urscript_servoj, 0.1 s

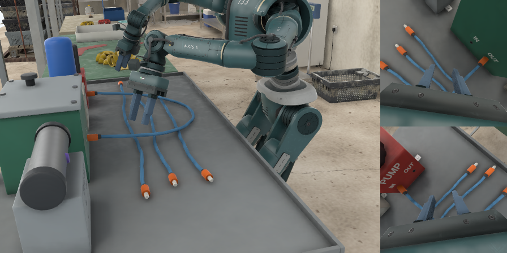R joints 107 45 -116 105 -108 75 -84, 529 -259 125, 36 -24 -90, -55 -83 0, 42. L joints 74 61 -74 103 59 -87 75, 526 358 125, 36 24 -90, 57 -82 0, 42. Torso joints 379. Base. Camera 609 1395 518, -20 -90 -38, -97 23 -4
servoj([1.8658, 0.7874, -2.0250, 1.8242, -1.8906, 1.3105, -1.4577]) # right
rq_move(157) # right
servoj([1.2993, 1.0606, -1.2911, 1.7997, 1.0241, -1.5234, 1.3161]) # left
rq_move(157) # left
set_torso([0.379])
set_base([0.000, 0.000, 0.0000])

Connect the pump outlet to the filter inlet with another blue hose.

servoj([1.8685, 0.8392, -2.0435, 1.8777, -1.9065, 1.3703, -1.3083]) # right
servoj([1.2893, 1.1133, -1.3076, 1.8416, 1.0156, -1.5654, 1.4618]) # left
set_torso([0.380])
set_base([0.000, 0.000, -0.0001])
